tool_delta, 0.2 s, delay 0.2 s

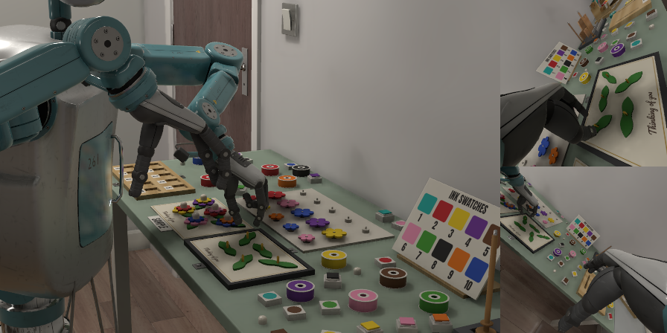R -98 301 993, 0 100 0, 91 0 41, 96, tips 15 -12 123, 21 106 124, 4 106 125. L -3 511 1438, 4 100 -1, -94 4 34, 13, tips 15 -27 125, 16 -66 126, 6 -44 74. Base. Camera 564, 0 27 96, 100 0 0

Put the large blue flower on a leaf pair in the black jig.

R500500500 L500500498500500500511t500509502i499488502m500501500
